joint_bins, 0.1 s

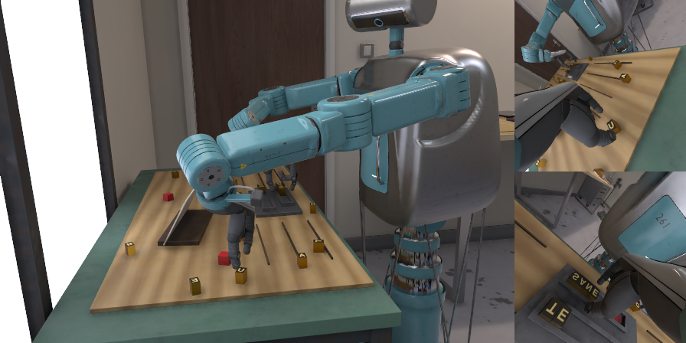R joints 89 22 -93 90 116 -96 -109, 381 -87 46, -1 1 -100, -100 3 1, 26, tips 15 18 125, 15 75 126, 6 43 74. L joints 91 33 -87 16 118 -107 -129, 542 400 64, 0 0 -100, 41 91 0, 27, tips 15 -18 124, 15 -76 125, 6 -44 74. Torso joints 270. Base. Camera 587 1141 401, -10 -97 -24, -99 12 -4

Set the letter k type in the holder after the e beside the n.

130 126 130 124 130 123 124 70 128 128 128 128 128 128 128 128 128 128 127 128 127 128 128 127 72 128 128 128 128 128 128 128 128 128 128 128 128 128
